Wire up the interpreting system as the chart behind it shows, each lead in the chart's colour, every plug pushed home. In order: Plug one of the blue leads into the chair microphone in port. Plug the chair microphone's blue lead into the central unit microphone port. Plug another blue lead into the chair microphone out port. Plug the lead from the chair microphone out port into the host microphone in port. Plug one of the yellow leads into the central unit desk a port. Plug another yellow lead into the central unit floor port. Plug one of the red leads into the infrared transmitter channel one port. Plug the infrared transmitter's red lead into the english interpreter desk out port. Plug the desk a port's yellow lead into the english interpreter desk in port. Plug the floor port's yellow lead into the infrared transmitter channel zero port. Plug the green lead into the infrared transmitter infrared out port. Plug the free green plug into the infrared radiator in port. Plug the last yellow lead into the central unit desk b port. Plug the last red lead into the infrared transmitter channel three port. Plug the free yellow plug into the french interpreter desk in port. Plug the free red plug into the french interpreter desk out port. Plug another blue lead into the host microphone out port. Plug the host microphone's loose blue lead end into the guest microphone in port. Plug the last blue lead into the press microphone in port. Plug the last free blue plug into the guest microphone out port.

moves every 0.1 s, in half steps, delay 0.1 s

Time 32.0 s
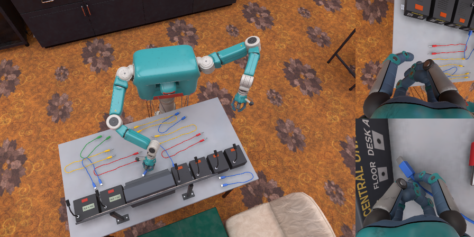C562 R458912366475587457545550574000t500515597i508500622m500485576r493500621e409848422 L603845445489591459476457413000t500485598i512500623m500515577r488500623e628796537

R537432545500460502500
R540436553498440502500
R538448561500430502500
R539464567500426502500e463468502
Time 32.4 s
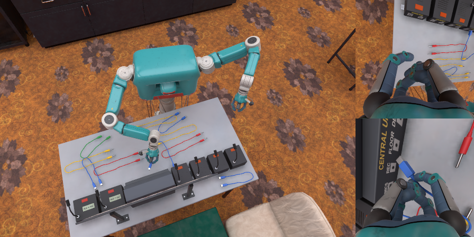C562 R466899376491586450516551584000t500516597i508500622m500485576r493500621e403841421 L603845445489590459476457413000t500485599i512500623m500515576r488500623e628796537

R542486564498428502500e471478503
R537524533498442502500
R529554495500460500500
R520560479502478500500
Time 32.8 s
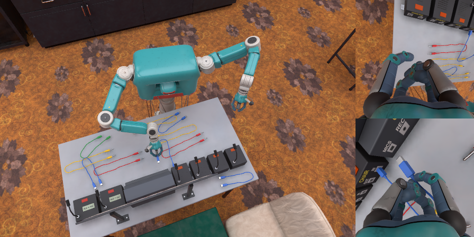C562 R475900385513585450475552582000t500516598i508500622m500485576r493500621e398837422 L603844445489590459476457413000t500485598i512500623m500515577r488500623e628796537

R512544480
R504520488
R500504498
R498498500
